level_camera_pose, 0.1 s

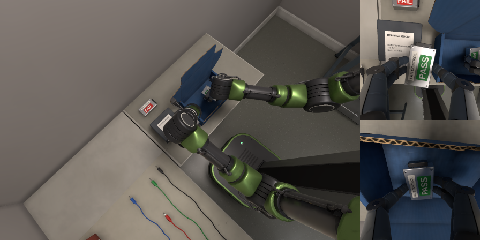R 132 811 381, -17 98 12, -55 0 -84, 47, tips 0 -31 145, 12 33 147, -12 33 147. L -5 713 217, -18 97 19, 72 -1 70, 47, tips 0 32 145, 12 -31 147, -12 -32 147. Base. Camera 847, -3 96 28, 100 3 0
R533703345483598512445500416047t500500500i500500500m500500500 L499678304482597519572499570047t500500500i500500500m500500500 B500500500

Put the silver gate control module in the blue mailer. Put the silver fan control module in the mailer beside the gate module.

R533705345483598512445500416034t500499500i500501500m500501500 L499678304482597519572499570032t500484496i500513497m500513497
